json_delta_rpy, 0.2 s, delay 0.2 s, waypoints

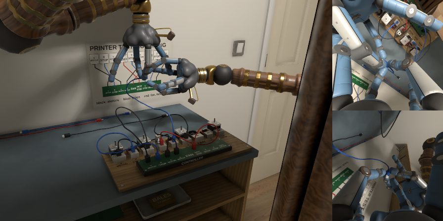R 622 27 238, 32 95 0, 0 0 100, 24, tips 0 -21 179, 146 0 157, 0 22 178, -146 0 158. L 629 58 248, 0 0 -100, -100 0 0, 7, tips 0 14 178, 116 0 177, 0 -13 178, -117 0 177. Base. Camera -176 386 451, 82 -44 -37, -47 -88 1

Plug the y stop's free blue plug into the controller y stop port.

{"right": {"position": {"x": 4.2, "y": 9.7, "z": 0.0}, "rotation": {"roll": 0.1, "pitch": -0.3, "yaw": -0.6}, "thumb": {"thumb_x": 0.0, "thumb_y": 0.1, "thumb_z": -0.6}, "index": {"index_x": 0.2, "index_y": 0.0, "index_z": 0.2}, "middle": {"middle_x": 0.0, "middle_y": -0.2, "middle_z": 0.5}, "ring": {"ring_x": 0.8, "ring_y": 0.0, "ring_z": -0.2}}, "left": {"position": {"x": -0.4, "y": -0.2, "z": -0.4}, "rotation": {"roll": 0.1, "pitch": 0.4, "yaw": -0.1}, "grip": 0.00, "thumb": {"thumb_x": 0.0, "thumb_y": -8.3, "thumb_z": -4.5}, "index": {"index_x": -0.4, "index_y": 0.0, "index_z": 0.2}, "middle": {"middle_x": -0.1, "middle_y": 12.8, "middle_z": -7.2}, "ring": {"ring_x": 0.1, "ring_y": 0.0, "ring_z": 0.1}}, "base": {"forward": 0.0, "left": 0.1, "turn_left": 0.0}}
